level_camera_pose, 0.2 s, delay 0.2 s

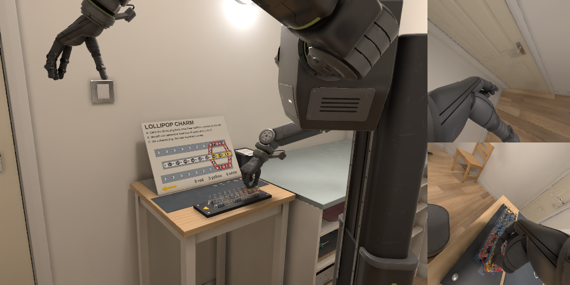R 149 425 1047, 0 100 0, -82 0 -58, 0, tips 15 36 92, 16 44 93, 5 38 53, -8 36 47, -18 35 42. L -281 6 635, 0 100 0, 100 0 -8, 81, tips 13 10 103, 18 -89 104, 3 -89 105, -11 -90 102, -24 -88 86. Base. Camera 466, 0 23 97, 100 -1 0
R537606512500600500418500442000t500500500i500500500m500500500r500500500l500500500 L430501409500600500600500492081t500500500i500500500m500500500r500500500l500500500 B500500500

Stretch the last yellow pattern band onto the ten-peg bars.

R536606514500600500415500447000t501508496i501492495
